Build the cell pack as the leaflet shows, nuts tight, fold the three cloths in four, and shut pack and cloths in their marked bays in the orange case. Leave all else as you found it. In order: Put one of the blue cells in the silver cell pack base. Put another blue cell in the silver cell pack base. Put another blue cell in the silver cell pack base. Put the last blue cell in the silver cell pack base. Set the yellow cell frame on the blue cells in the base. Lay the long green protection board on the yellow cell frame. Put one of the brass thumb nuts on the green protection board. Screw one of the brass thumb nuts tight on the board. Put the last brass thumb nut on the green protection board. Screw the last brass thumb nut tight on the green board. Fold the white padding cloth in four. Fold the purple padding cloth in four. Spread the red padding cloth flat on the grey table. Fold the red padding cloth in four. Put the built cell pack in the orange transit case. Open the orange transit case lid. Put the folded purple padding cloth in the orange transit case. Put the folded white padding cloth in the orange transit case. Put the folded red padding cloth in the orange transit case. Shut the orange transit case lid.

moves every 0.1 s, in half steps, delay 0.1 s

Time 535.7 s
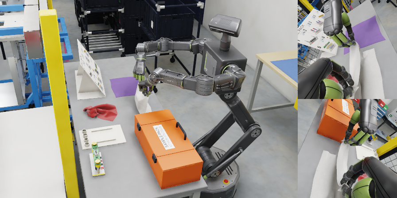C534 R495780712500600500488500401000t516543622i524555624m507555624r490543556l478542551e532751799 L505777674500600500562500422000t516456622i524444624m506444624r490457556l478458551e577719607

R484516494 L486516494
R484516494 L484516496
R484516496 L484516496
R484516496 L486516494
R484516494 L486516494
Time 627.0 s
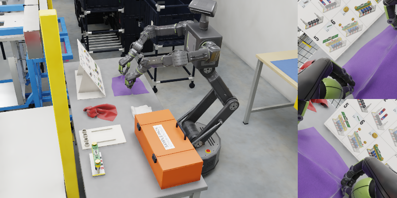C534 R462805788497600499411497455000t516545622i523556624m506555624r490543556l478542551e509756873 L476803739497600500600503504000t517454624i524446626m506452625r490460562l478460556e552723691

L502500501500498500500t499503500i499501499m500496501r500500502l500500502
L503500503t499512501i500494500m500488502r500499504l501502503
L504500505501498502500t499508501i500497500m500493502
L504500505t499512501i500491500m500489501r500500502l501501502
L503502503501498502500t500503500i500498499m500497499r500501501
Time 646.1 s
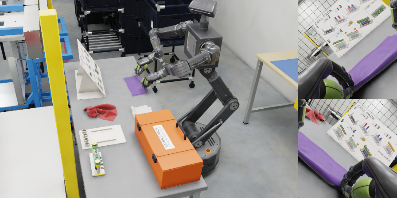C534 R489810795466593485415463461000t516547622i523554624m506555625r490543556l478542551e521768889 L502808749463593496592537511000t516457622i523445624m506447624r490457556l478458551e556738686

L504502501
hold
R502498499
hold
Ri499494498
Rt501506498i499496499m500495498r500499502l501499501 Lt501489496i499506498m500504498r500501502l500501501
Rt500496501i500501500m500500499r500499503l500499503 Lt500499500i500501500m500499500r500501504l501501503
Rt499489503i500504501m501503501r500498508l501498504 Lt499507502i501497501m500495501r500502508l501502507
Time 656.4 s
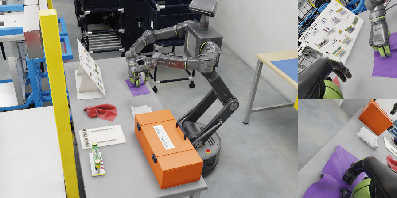C534 R486815763501600496529496404015t516536621i523566624m506565623r490540561l479540555e507760855 L495773711497600502587504450045t515483625i524423626m507423626r490460566l478461559e586720670

R502508506t499494502i500500501r500501498l500501498
hold
R502510506t499493502i500502501m500502501r500500501l500500501
Rt499490502i501505500m500505501r500500502l501498503
Rt499488502i501506500m500507501r500499506l501498504
R502510506t499487502i501506501m500507501l501498503
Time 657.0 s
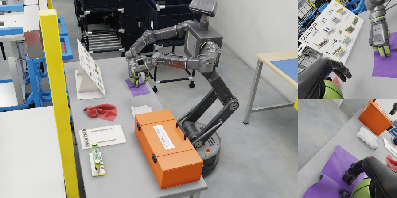C534 R486815763501600496529496404019t516533622i523567625m506567625r490541560l479540554e507760855 L495773711497600502587504450045t515483625i524423626m507423626r490460566l478461559e586720670

Rt500486502i500504500r500500504l500500502
R500508506t500486502i500503500m500504500l500500502
Rt500486502i500502500r500501502
Rt500493501m500501500l500500502
Rt500505500i500497500m500496499r499500500l500501500
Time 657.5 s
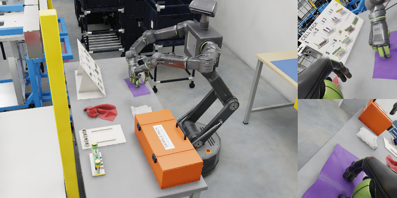C534 R485815763501600496529496404036t515523624i524574625m506574625r490540565l479539559e507759855 L495773711497600502587504450045t515483625i524423626m507423626r490460566l478461559e586720670

Rt501514498i499493499m500492498r500500497l500501498
Rt502520495i499490498m500490497l501500497
Rm500492498r500500497l501500497
Rt501511497i499494499m500494499r500500497
Rt500501501i500497500m500498501r500500497l500500498
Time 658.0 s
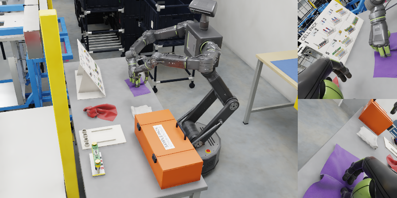C534 R485815763501600497529496404010t517540620i523566624m506565622r490540563l479539556e507760855 L494773711497600502587504450045t515483625i524423626m507423626r490460566l478461559e586720670

R502506506t499496503i500499501m500500502r500500497l500500498
R502508506t499494503r500500497l500501498
Rt499494502m500501501l500501498
Rt499495502
Rt499493502i501501501m500502501r500500501l500500501
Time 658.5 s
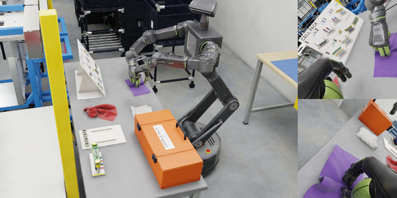C534 R486815763501600496529496404009t516539622i523564624m506563624r490540559l479540553e507760855 L495773711497600502587504450045t515483625i524423626m507423626r490460566l478461559e586720670

Rt499490502i501502501m500504501r500500502l501498503
Rt499487502i501503501m500505501r500501505l500499505
Rt499488502i501504501r500500504
Rt499488503m500504501r500500504l500500503
Rt500493502i500502500m500501500r500500503l500500502
Rt500495502
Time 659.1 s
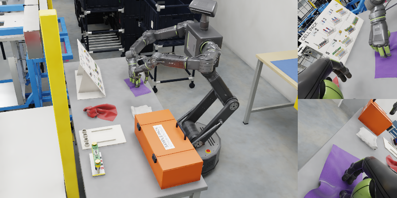C534 R486815763501600496529496404020t515532623i524567625m506567625r490540564l479539558e507760855 L495773711497600502587504450045t515483625i524423626m507423626r490460566l478461559e586720670

Rt501503500i499497499m500497499r499500500
R500510508t501509498i499493499m500494498r500500497l501500497
Rt502515495i499491498m500492497
R503508503i499492498m500493498r500500497
Rt501509497i500494499m500495499r500500497l501501498
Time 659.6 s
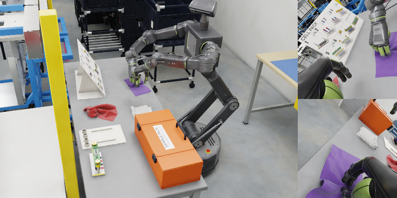C534 R485815763501600496529496404003t516542620i523561623m506561622r490540563l479539557e507760855 L495773711497600502587504450045t515483625i524423626m507423626r490460566l478461559e586720670

R502506506l501501498
R502508506i500495499m500498500r500500497l500500498
Rt501506499i499494499m500497500r500500497l500500498
Rt501506498l500500498
Rt501507498i499493498m500496499r500501498l500501498
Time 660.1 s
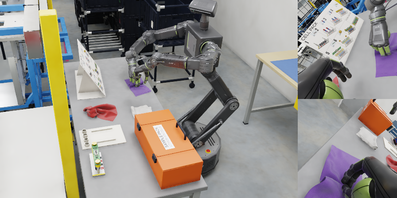C534 R485815763501600496529496404000t516545620i523559624m506557623r490540559l479540553e507760855 L495773711497600502587504450045t515483625i524423626m507423626r490460566l478461559e586720670

Rt501508497i499493498m500496499
Rr499501498l500501499
Ri499492498m500496499r499501499l500501499
Rt501509497
Rm499496498r500501499
Ri499492498m499495498r500501499
Rt501510496
hold
R502508508i499492497m500495498r500501500
hold
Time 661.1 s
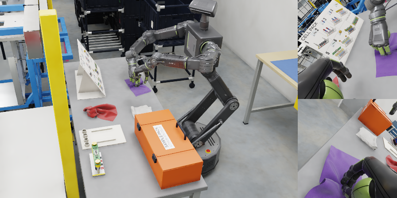C534 R485815763501600496529496404000t516545621i523557625m506555623r490542556l478542551e507760855 L495773711497600502587504450045t515483625i524423626m507423626r490460566l478461559e586720670

R502510506
Ri498492497
hold
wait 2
R501500504
R502498506
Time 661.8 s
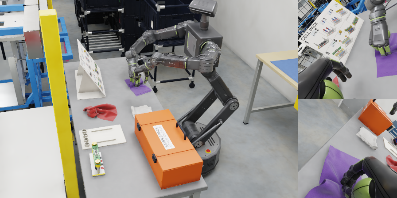C534 R485815763501600496529496404000t516545621i523557625m506555623r490543556l478542551e507760855 L495773711497600502587504450045t515483625i524423626m507423626r490460566l478461559e586720670

R502490506
R502478506502500501500t501511496m500495498
R501464504
R502458501502500501500
R501456502i499494498m500494498
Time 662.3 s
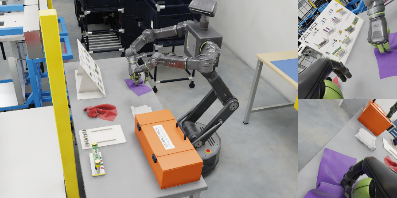C534 R485809764500600498529498404000t516547621i523554624m506555623r490543556l478542551e506757856 L495773711497600502587504450045t515483625i524423626m507423626r490460566l478461559e587720670

R497458505
R494458506502502499500t501510496
R494458508i499493498m499494497
R494458508
R492458509500502500500e497476503
